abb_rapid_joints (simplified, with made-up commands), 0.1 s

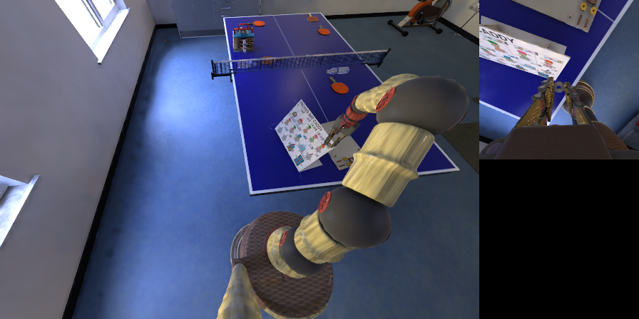R joints 34 17 29 84 0 49 20, 532 -342 314, 0 -1 -100, -81 -59 0, 21. Torso joints 324. Base. Head -3 60. Camera 44 183 1038, 49 -2 -87, -5 -100 0
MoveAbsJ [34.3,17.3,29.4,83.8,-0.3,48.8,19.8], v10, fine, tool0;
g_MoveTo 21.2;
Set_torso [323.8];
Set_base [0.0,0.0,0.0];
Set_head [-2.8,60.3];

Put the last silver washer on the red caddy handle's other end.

MoveAbsJ [30.6,12.7,31.0,89.0,0.3,46.8,17.6], v300, fine, tool0;
g_MoveTo 16.7;
